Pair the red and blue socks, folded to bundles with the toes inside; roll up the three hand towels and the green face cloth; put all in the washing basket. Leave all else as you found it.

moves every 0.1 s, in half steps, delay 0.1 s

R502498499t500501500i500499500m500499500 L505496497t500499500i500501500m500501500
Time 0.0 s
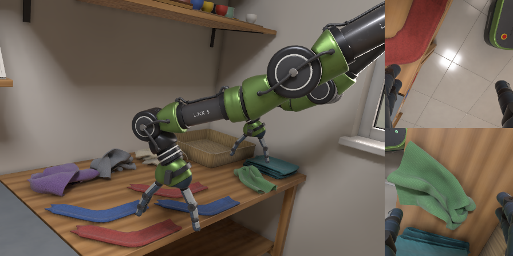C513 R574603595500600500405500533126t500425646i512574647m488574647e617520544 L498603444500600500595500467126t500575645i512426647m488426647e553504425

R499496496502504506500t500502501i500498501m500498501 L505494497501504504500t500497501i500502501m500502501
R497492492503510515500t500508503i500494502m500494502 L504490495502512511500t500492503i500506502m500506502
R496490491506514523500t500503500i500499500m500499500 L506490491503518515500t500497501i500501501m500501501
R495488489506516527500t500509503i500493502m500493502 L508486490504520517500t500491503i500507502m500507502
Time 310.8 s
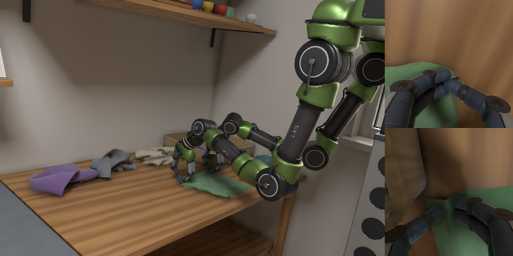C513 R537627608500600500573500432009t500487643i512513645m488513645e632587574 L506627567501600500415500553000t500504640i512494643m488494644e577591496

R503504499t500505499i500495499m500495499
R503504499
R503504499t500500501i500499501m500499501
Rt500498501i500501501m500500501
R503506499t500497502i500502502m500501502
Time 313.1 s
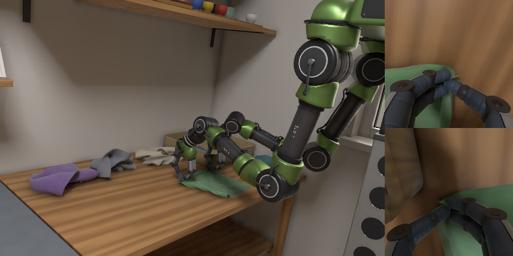C513 R539625607499600501573502432000t500493643i512507645m488506645e634588573 L506625567499600501415499553000t500504640i512494644m488494644e578591495

R517428485510500511500i500485493 L515428488510500511500
R516430486511500512500 L514428490511500512500
R516430486513500513500 L514430490512500515500
R516428486515500514500 L515428488512500515500
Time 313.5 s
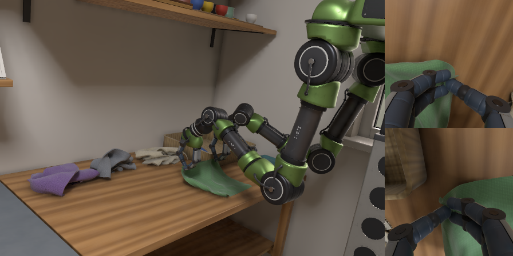C513 R542611604491599508573512432000t500494642i512506645m488506645e638589571 L508611565491599508416488553000t500504640i512494644m488494644e581592493

R518428487515500514500 L515428488514500516500
R518428487512500515500 L513428487514500516500
R514428490512500515500 L511428490514500516500
R510426492514500516500 L509426494514500516500m500514494
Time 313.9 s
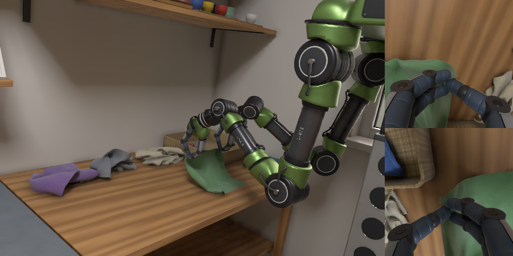C513 R544599602482597516571523434000t500495642i512505645m488506645e641590569 L510598563482597516418476551000t500504640i512494644m488494644e584592489

R504424498515500514500 L502424501515500514500
R497422505515500514500 L493422507515500514500
R490420512514500516500t500518490 L484420514514500516500t500485492
R485420516514500516500 L480418516514500516500i500514494
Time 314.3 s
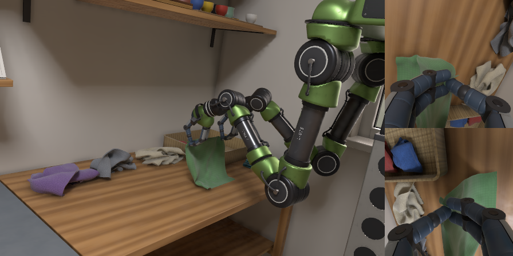C513 R544585602474594524568535436000t500495642i512505645m488506645e640590569 L510585564473593524420465549000t500504640i512494644m488494644e584592490

R484418518515500517500 L481418519514500516500
R484418518515500517500 L481418519514500516500m500514493
R482416517515500517500 L480418520515500517500
R485422516514500516500 L481420519514500516500i500514493m500515493
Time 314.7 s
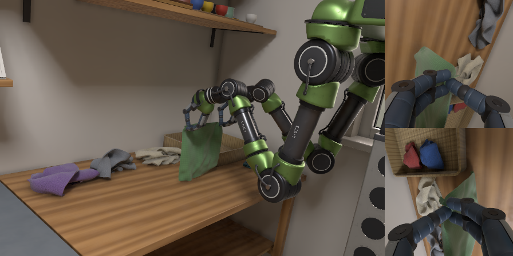C513 R541573605466589531565546439000t500495642i512505645m488506645e636589569 L506573567466589531424455546000t500504641i512494644m488494644e579591495

R489444510510500511500 L487444513510500511500
R497472505
hold
hold
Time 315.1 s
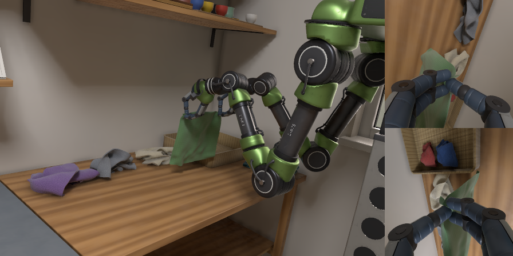C513 R538563608460584536562554442000t500495642i512505645m488506645e631587570 L503562570460584536427447543000t500504641i512494644m488494644e575590500

hold
hold
hold
hold
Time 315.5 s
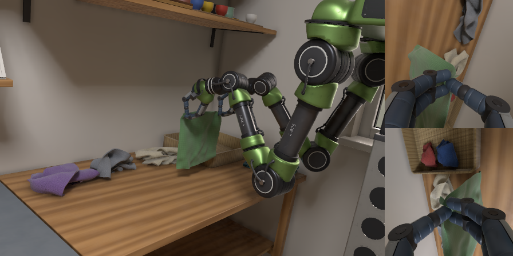C513 R538562608460584536561554443000t500495642i512505645m488506645e631587570 L503562570460584536427446543000t500504641i512494644m488494644e575590499

hold
hold
hold
hold
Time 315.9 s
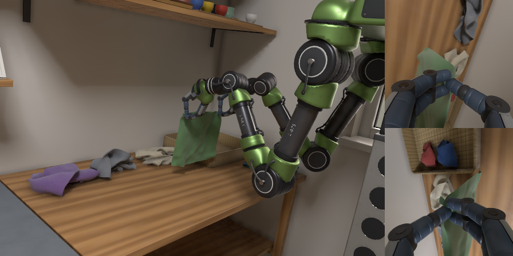C513 R538563608460584536561554443000t500495642i512505645m488506645e631587570 L503562570460584536427447543000t500504641i512494644m488494644e575590499

hold
hold
hold
hold
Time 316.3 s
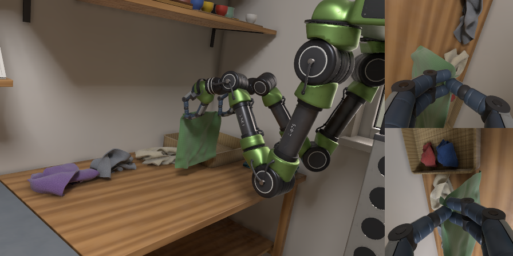C513 R538563608460584536561554443000t500495642i512505645m488506645e631587570 L503562570460584536427447543000t500504641i512494644m488494644e575590499

hold
hold
hold
hold
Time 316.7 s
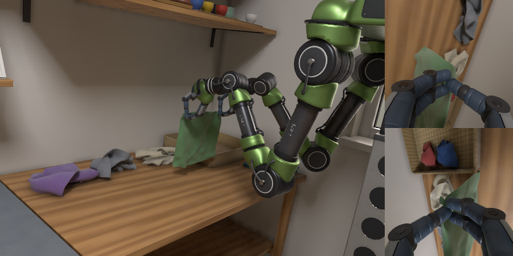C513 R538563608460584536561554443000t500495642i512505645m488506645e631587570 L503562570460584536427447543000t500504641i512494644m488494644e575590499

hold
hold
hold
hold
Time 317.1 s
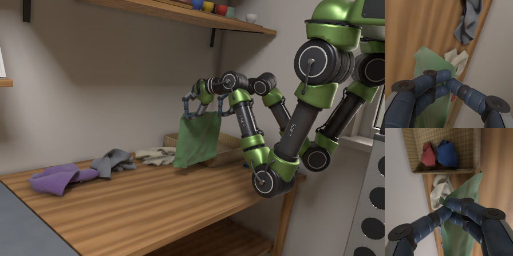C513 R538563608460584536561554443000t500495642i512505645m488506645e631587570 L503562570460584536427447543000t500504641i512494644m488494644e575590499

hold
hold
hold
hold
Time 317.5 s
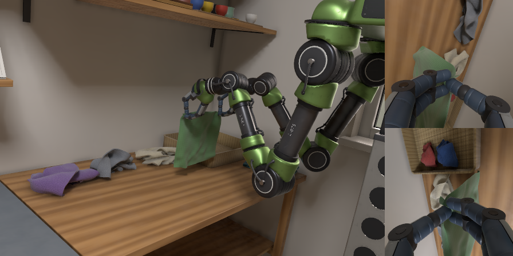C513 R538563608460584536561554443000t500495642i512505645m488506645e631587570 L503562570460584536427447543000t500504641i512494644m488494644e575590499

hold
hold
hold
hold
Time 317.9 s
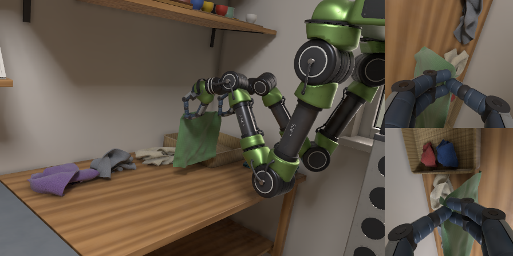C513 R538563608460584536561554443000t500495642i512505645m488506645e631587570 L503562570460584536427447543000t500504641i512494644m488494644e575590499

hold
hold
hold
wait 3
R476496511502502501500 L476498508503498502500
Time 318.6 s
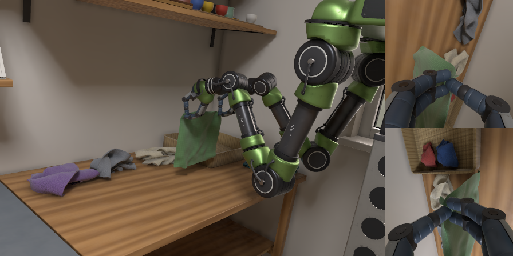C513 R538563608460584536561554443000t500495642i512505645m488506645e631587570 L503562570460584536427447543000t500504641i512494644m488494644e575590499

R450496523502502504500 L451498521505496503500
R436498530504500505500 L436502526506494502500
R440506528504500505500 L439508525506494502500
R458518518 L457520515503496499500
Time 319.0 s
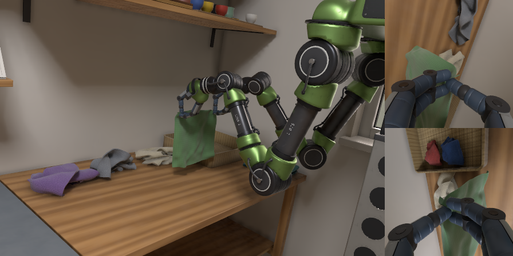C513 R532562611459583537560555443000t500495642i512505645m488506645e627585571 L497562572458583537427445540000t500504641i512494644m488494644e572589502

R480530506498500499500 L480530506498498499500
R500542496496500495500 L500542496496500495500
R514550490494500494500 L513550487496500495500
R524554482494500494500 L523554479494500494500
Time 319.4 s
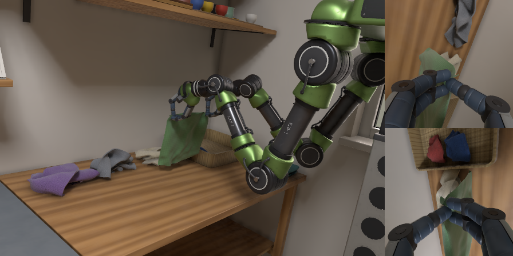C513 R526567613459583537561555443000t500495642i512505645m488506645e625585571 L491567574459583537425446539000t500504641i512494644m488494644e571589502

R531556474493500493500 L529556473493500493500
R537556469493500493500 L537554469493500493500
R539556465493500493500 L540554466493500493500
R541554465491500492500 L541556465492500490500
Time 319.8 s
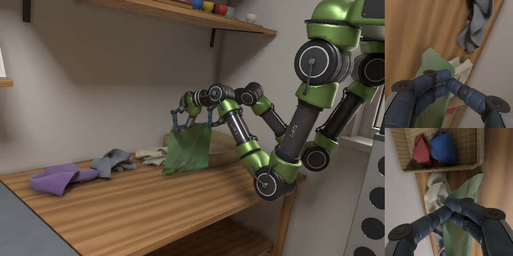C513 R530577609463586534563550441000t500495642i512505645m488506645e632587570 L495577570462586534423451541000t500504641i512494644m488494644e577591496

R543554463492500490500 L541556465492500490500
R543556463492500490500 L541556462492500490500
R540556464492500490500 L541556462491500492500
R541556465491500492500 L543554463491500492500
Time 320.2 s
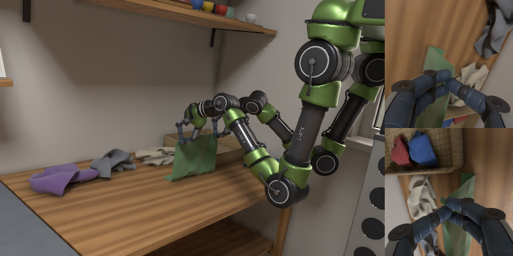C513 R537587603467590530565544438000t500495642i512505645m488506645e640590568 L502587564467590530421457543000t500504641i512494644m488494644e584592488

R543554463491500492500 L543554463491500492500
R543554463493500493500 L543554463493500493500
R544552461493500493500 L543552463493500493500
R545552463495500492500 L544550461495500492500
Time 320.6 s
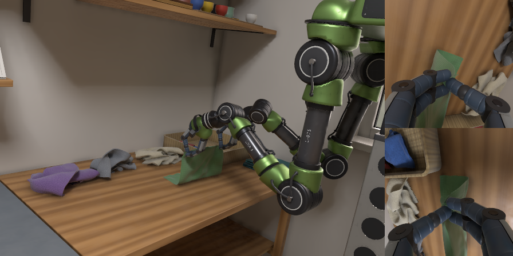C513 R543595597471592526567538437000t500495642i512505645m488506645e648592567 L509595558471592526419462545000t500504641i512494644m488494644e592592480

R544550461495500492500 L544550461495500492500
R543550463493500493500 L544550461494500494500
R544550461493500493500 L544550461493500493500
R545550463493500493500 L543550463493500493500
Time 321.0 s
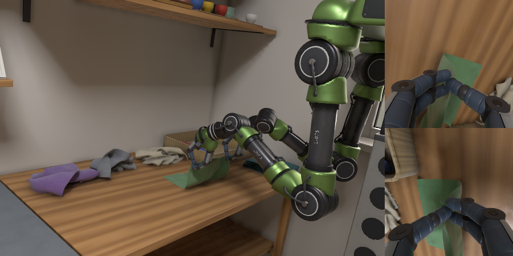C513 R552606590476594522569533435000t500495642i512505645m488506645e657592566 L517606551476594522417468546000t500504641i512495644m488494644e600591472

R545550463493500493500 L544550461493500493500
R544548461493500493500 L544550461493500493500
R544548461494500494500 L544546461494500494500
R544542461494500494500 L544540461494500494500
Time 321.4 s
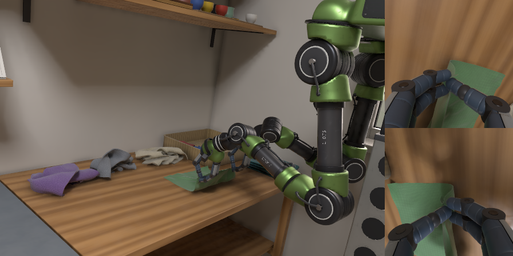C513 R559615583480596518570527434000t500495642i512505645m488506645e665593566 L524615544480596518416473548000t500504641i512495644m488494644e606589464

R544536461496500495500 L544534461496500495500
R544530461496500495500 L544530461496500495500
R541526465496500495500 L541526462496500495500
R530518476 L529518473
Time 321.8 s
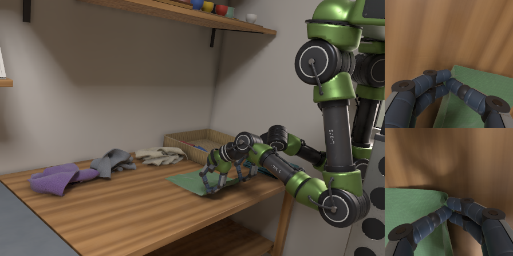C513 R566621577482597516571524433000t500495642i512505645m488506645e672592567 L531621538482597515415477548000t500504641i512495644m488494644e612586457

hold
hold
hold
hold
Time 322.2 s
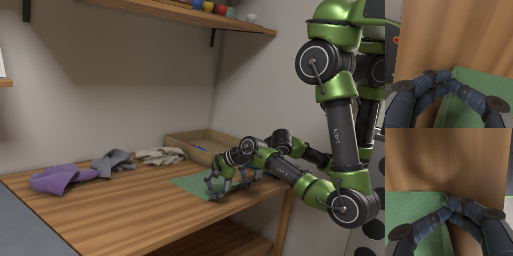C513 R570624573484598515571521433000t500495642i512505645m488506645e674592568 L535624534484598514415479548000t500504641i512495644m488494644e615584453

hold
R495496504490500489500 L495496504492500490500
R489492510482500479500 L488494511483500482500
R483490515477500473500 L484492518477500473500
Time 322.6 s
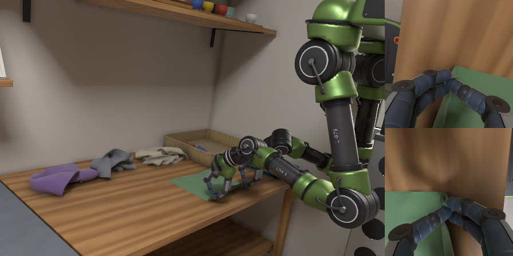C513 R570624573486598513571519433000t500495642i512505645m488506645e673592568 L535624534485598513415481549000t500504641i512495644m488494644e614584454

R482490517475500472500 L481490519473500471500
R482490517473500471500 L482490517473500471500
R482490517473500471500 L483490515473500471500
R482494517475500472500 L483494515475500472500
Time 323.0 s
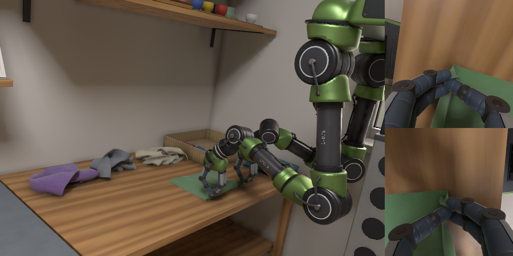C513 R568623575500600501573500431000t500495642i512505644m488506645e661593566 L533623537499600500413499550000t500504641i512495644m488494644e603590468

R483498515477500473500 L482498517475500472500t500484491
R485502516477500473500 L484502518477500473500
R485504516476500475500 L485504516477500473500
R485506516476500475500 L483504515477500473500
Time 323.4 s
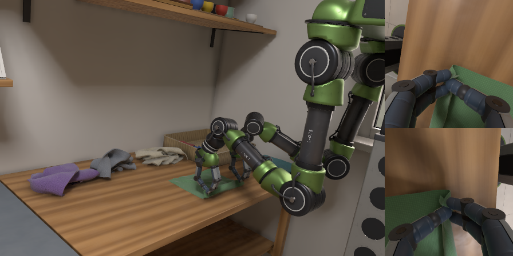C513 R565622578519597484570475433000t500495642i512505644m488506645e648591567 L529622540518597484415524548000t500505641i512495644m488494644e591593481

R483506515477500476500 L484506514476500475500i500514493
R485508512479500477500 L487506513477500476500
R488508511481500478500 L488508511481500478500
R491510511481500478500 L489510510482500479500
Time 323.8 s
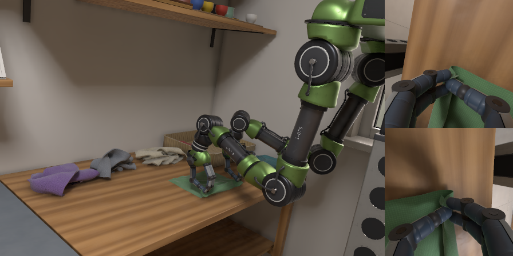C513 R562623580533590470565456438000t500495642i512505644m488506645e637589571 L527624542533590470421543543000t500505641i512495644m488495644e580592492

R492510509481500481500 L492510509482500479500
R496506507487500487500 L496506507
L498502503493500493500
hold
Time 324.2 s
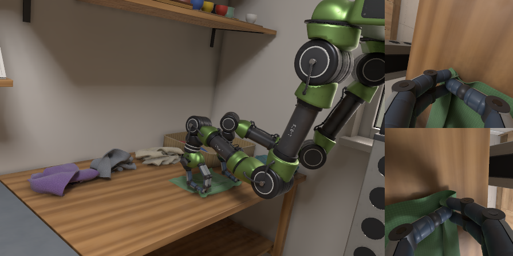C513 R560625582543581461559442444000t500495642i512505644m488506645e629586574 L525625543543582461427557538000t500505641i512495644m488495644e574590499

hold
hold
hold
hold
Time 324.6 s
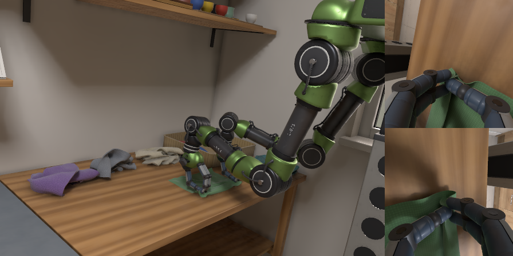C513 R560625582544581460559441444000t500495642i512505644m488506645e629586574 L525625543544581460427558537000t500505641i512495644m488495644e573590499

hold
R500502500 L503500499
hold
hold
L501500498
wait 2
L502498501502500501500t500489495i500510496m500510495
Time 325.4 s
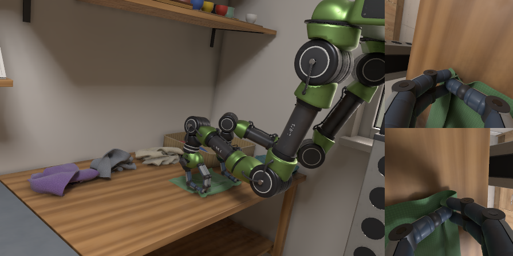C513 R560625582544581460559441444000t500495642i512505644m488506645e629586574 L525625543544581460427558537000t500505641i512495644m488495644e573590499

L502498501502502504500t500491496i500508496m500508496
L500496500504502505500t500495498i500504498m500505498
L501496498504500505500t500504502i500496501m500497501
L501494498504500505500t500510504i500491502m500492502
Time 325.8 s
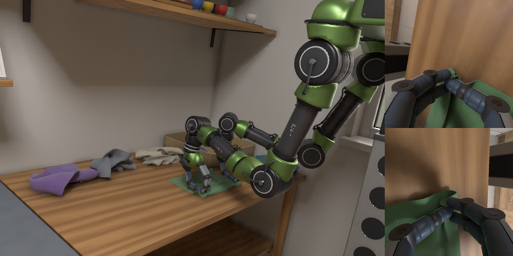C513 R560625582544581460559441444000t500495642i512505644m488506645e629586574 L525625544542582461427556538000t500505641i512494644m488494645e574590499

L503494499504500505500t500512504i500491502m500491502
R503498499 L502494501504500505500t500511502i500491501m500491501
L502494501507500504500t500506501i500495501
L503490499509500508500t500505500i500495500m500495500
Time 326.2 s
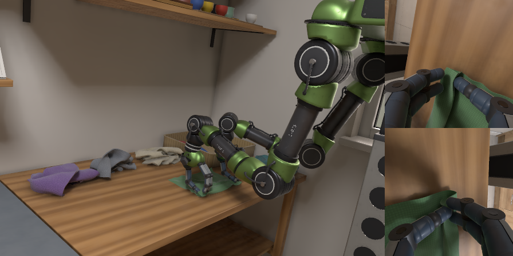C513 R560625582544581460559441444000t500495642i512505644m488506645e629586574 L525625544540584464425553540015t500517645i512484646m488485647e575590498

L504488498513500513500t500504500i500496500m500496500
L506486499515500517500t500504500i500495500m500495500
L507484500515500517500t500504500i500496500m500496500
L507484500516500520500t500504500i500496500m500496500
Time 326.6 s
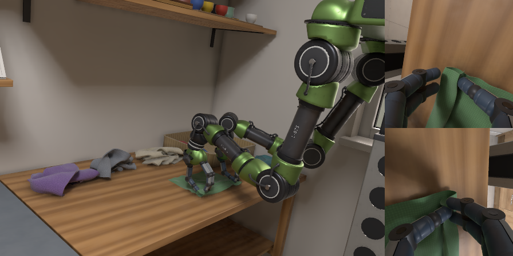C513 R560625582544581460559441444000t500495642i512505644m488506645e629586574 L525623544534589469422545543024t500521645i512480647m488480647e578591495

L507484500516500520500t500504500i500496500m500496500
L508484498517500518500t500504500i500496500m500496500
L509486501517500518500t500504500i500496500m500496500
L512490503519502522500i500497500m500497500
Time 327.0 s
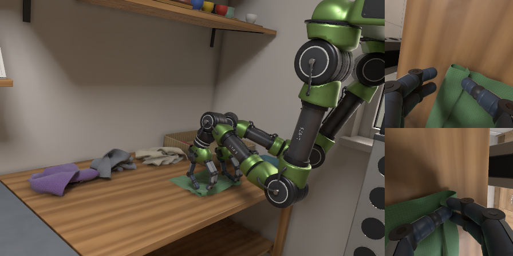C513 R560625582544581460559441444000t500495642i512505644m488506645e629586574 L526620544523595479417530547035t500527645i512475647m488475647e583592489

L516494505521502523500t500503500i500496500m500496500
L520496506523502527500
L522496507523502527500t500503500i500497500m500497500
L523498508525502528500t500502500
